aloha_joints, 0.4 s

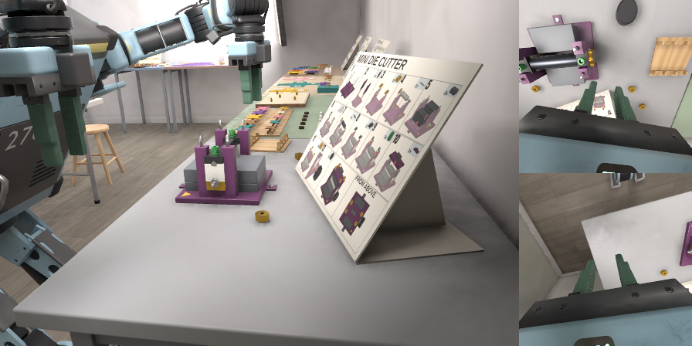R joints 147 67 -91 131 112 -100 66, 370 -284 187, 0 -1 -100, 1 100 -1, 37. L joints 140 41 -94 101 105 -95 42, 510 193 177, 0 0 -100, 32 95 0, 32. Torso joints 333. Base. Camera 689 -704 311, -18 93 -33, 98 17 -4
[2.451, 0.708, -1.638, 1.766, 1.835, -1.661, 0.739, 0.29, 2.572, 1.166, -1.596, 2.283, 1.949, -1.745, 1.159, 0.33, 0.333, 0.000, 0.000, 0.000]

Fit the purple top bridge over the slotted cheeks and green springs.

[2.380, 0.754, -1.642, 1.467, 1.739, -1.687, -0.185, 0.36, 2.569, 1.165, -1.598, 2.283, 1.946, -1.743, 1.159, 0.33, 0.334, 0.000, 0.000, 0.000]
